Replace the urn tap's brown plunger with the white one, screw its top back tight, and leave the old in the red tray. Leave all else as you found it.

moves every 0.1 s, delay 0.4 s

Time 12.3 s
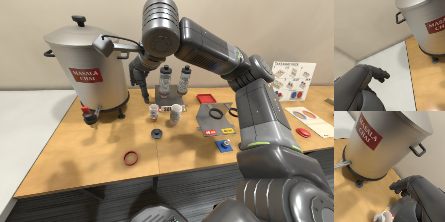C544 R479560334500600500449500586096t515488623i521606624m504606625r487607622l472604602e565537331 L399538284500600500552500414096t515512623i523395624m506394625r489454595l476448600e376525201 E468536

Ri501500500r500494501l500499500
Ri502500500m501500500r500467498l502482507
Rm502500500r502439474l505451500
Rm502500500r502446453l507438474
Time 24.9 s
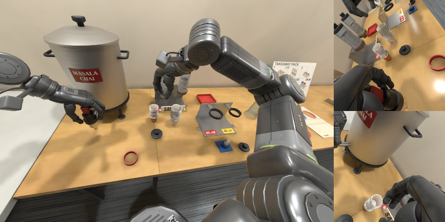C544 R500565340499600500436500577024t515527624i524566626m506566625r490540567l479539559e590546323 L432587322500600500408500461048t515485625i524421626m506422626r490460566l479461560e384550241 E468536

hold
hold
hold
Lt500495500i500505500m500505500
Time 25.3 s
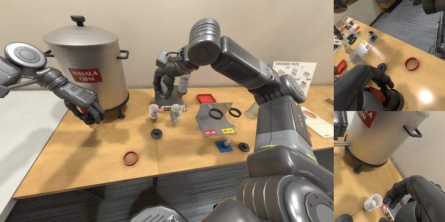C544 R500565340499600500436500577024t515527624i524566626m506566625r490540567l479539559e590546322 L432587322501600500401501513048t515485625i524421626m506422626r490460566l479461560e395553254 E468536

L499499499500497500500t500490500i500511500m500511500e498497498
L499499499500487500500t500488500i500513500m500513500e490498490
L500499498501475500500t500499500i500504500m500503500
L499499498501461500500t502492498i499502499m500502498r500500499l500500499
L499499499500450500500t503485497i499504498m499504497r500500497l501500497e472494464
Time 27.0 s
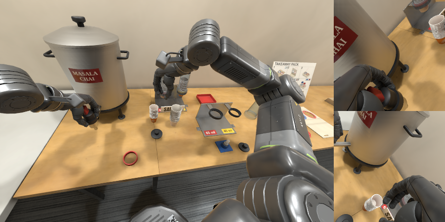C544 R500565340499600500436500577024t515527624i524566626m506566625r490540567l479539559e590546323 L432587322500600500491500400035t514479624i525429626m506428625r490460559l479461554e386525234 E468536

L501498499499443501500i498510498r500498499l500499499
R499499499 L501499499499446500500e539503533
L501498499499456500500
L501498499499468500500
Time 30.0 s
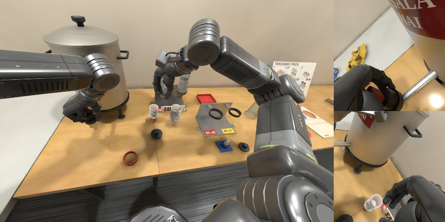C544 R500565340499600500436500577024t515527624i524566626m506566625r490540567l479539559e589546323 L432587322499600500600501506037t514480624i524427626m506427626r490457556l478458551e416519260 E468536

L500499498500547500500i499496499r500501504l500501503e470495475
L499498498500552500500t501501500i499499500m500499500r500502506l501502505
L499498498500554499500i500501500r500500504l500500503e461505466
L499499498500554499500r500500503l500500503
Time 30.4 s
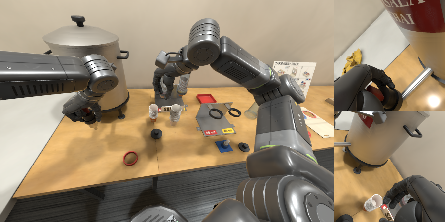C544 R500565340499600500436500577024t515527624i524566626m506566625r490540567l479539559e589546323 L433587322500600500600500491043t514482624i524424626m506424626r490457556l478458551e413518257 E468536

L499499498501553499500m500501500r500500502l500500502e467516470
L500499499501549499500r500500502
L500499499501544499500r500500502l501500501
L499500499500541500500l501500501
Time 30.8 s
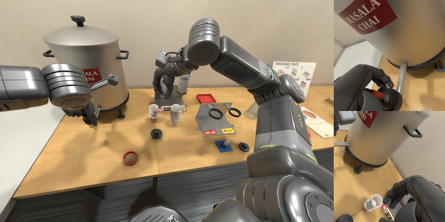C544 R500565340499600500436500577024t515527624i524566626m506566625r490540567l479539559e589546323 L433586322500600499566500425048t515485624i524421626m506421625r490459562l478460556e398518245 E468536

L498499500500540500500r500501501
L499499500501539499500r500501501l500501501e489538502
L500499499501539499500e493548510
L499500498500543500500
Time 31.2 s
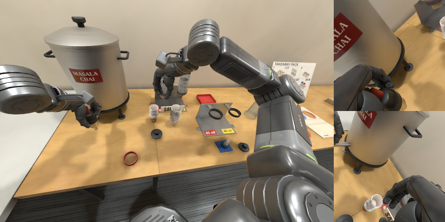C544 R500565340499600500436500577024t515527624i524566626m506566625r490540567l479539559e590546323 L433587322500600500497500400048t515485624i524422625m506422625r490459565l478460558e386526234 E468536

L499499498500547501500
L500498499500551500500
L501500499500552500500
L501500499501546500500
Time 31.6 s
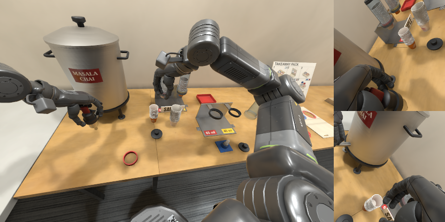C544 R500565340499600500436500577024t515527624i524566626m506566625r490540567l479539559e590546323 L433587322500600500448500414048t515485624i524422625m506422625r490460566l479461559e381542235 E468536

L500499499501536500500
L499498499500521500500
L500499498500508501500
hold
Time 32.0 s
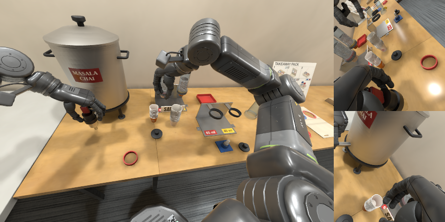C544 R500565340499600500436500577024t515527624i524566626m506566625r490540567l479539559e590546323 L433586322500600499402500479048t515485624i524422625m506422625r490460566l478461560e389551247 E468536

hold
L499499499
hold
Lt500496500i500505500m500505500
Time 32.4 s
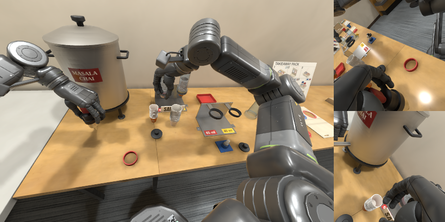C544 R500565340499600500436500577024t515527624i524566626m506566625r490540567l479539559e590546323 L433586322501600500401501514048t515485624i524422625m506422625r490460566l478461560e396552255 E468536

L498499499500499500500t500490500i500510500m500510500
L498499499500495500500t500488500i500512500m500512500
L499499499500484500500t499500500i500509500e488498488
L499499499500470500500t501495499i499502499m500502498r500500499
L498499499500456500500t502486497i498503498m500503497r500500497l501500497
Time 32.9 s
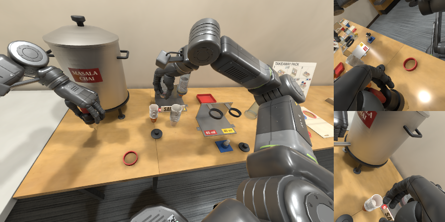C544 R500565340499600500436500577024t515527624i524566626m506566625r490540567l479539559e590546323 L433586322500600500401500514043t515483624i524425625m506425625r490460566l478461560e396552255 E468536

L498500499501450500500t503480496i498505498m500505497e473492463
L499499498501450500500t502483496i499507498m500507497r500500497e479481466
L500498498501453500500t501483496i499510498m500509497r500500497l501499497e487474474
L501498499500456499500m500510497r500500497
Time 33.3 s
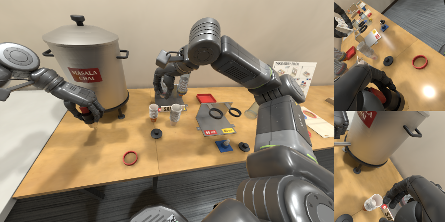C544 R500565340499600500436500577024t515527624i524566626m506566625r490540567l479539559e589546323 L432586322500600499402499482037t515482625i524429626m506429626r490460565l478461559e391551250 E468536

L501498499500458499500r500500497l500499498
L500498499501459500500t503483497r500500497l500500498e505472496
L500498499500459500500e511470504
L500498499500457500500t503482496r500499498l500499498e516470510
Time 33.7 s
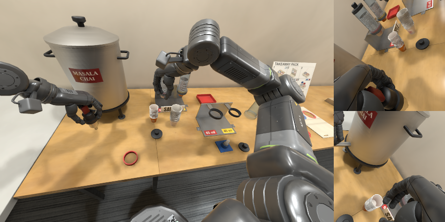C544 R500565340499600500436500577024t515527624i524566626m506566625r490540567l479539559e590546323 L432587322499600500439499421036t515479624i524428625m506428625r490460561l479460555e382544236 E468536

L501499499500453500500
L501499499500448500500e527478526
L500498499500446500500t504482496r499499499l500499499
L500498500500445500500e539486536
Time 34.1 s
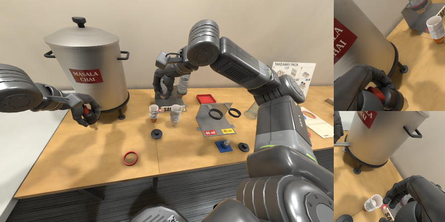C544 R500566340499600500436500577024t515527624i524566626m506566625r490540567l479539559e590546323 L432587322500600500496500400036t514480624i524429625m506429625r490460558l479460553e383533234 E468536

L500498500500445500500
L500498499500444501500m499508498r500498499
L501498499499450500500
L501499500499461500500e528505522
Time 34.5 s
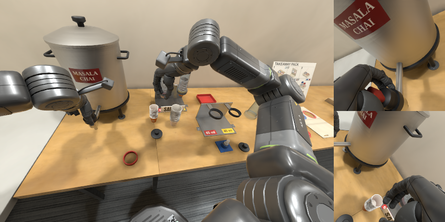C544 R500565340499600500436500577024t515527624i524566626m506566625r490540567l479539559e590546323 L432586322500600500566500425036t515480624i524429625m506429625r490459557l478458551e394523243 E468536

L500499499499476500500
L501498499500489500500
hold
L500499499
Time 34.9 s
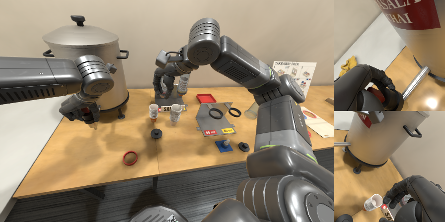C544 R500565340499600500436500577024t515527624i524566626m506566625r490540567l479539559e589546323 L432586322500600501599500485036t514480624i524429625m505429625r490457556l478458551e409522257 E468536

Lt505483496
Lt503492499i499504499m500504499
Lt499500500i500499500m500499500
L500499499499501499500t500501500
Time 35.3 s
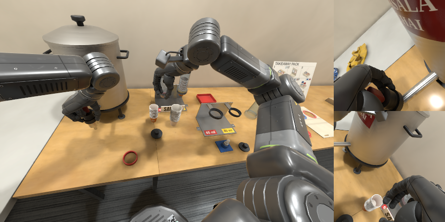C544 R500565340499600500436500577024t515527624i524566626m506566625r490540567l479539559e589546323 L432586322499600501600501507035t514480624i524429625m505429625r490457556l478458551e414522260 E468536

Lt500501500i500499500m500498500
L500499499500508499500t501502500i500498500m500498500
L500499499500520499500t501503500i500497500m500497500
L500499498500534500500t501504500i500495500m500495500r500500503l500500502
L500499498500546500500t501502500m501496500r500500504l500501504e470496475
L500499498500553499500t501500500r500501504l501503504
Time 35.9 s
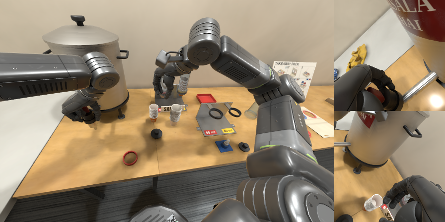C544 R500565340499600500436500577024t515527624i524566626m506566625r490540567l479539559e589546323 L432586322499600500600501506039t513482624i524428625m505427626r490457556l478458551e413522260 E468536

L500499498500555499500r500502506l501502505e463504466
L500500498500555500500r500503504l500500503
L500499499500554500500r500502503l500500503
L500499499500550499500r500500502e472521473
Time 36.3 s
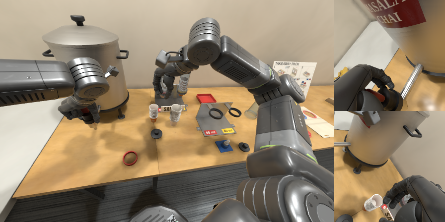C544 R500565340499600500436500577024t515527624i524566626m506566625r490540567l479539559e589546323 L432586322500600500591500459048t514485624i524423625m505422626r490457558l478459553e404521253 E468536

L499499499501545499500r500500502
L499498499501542499500l500500501
L500499499500540499500
L500499500500540499500
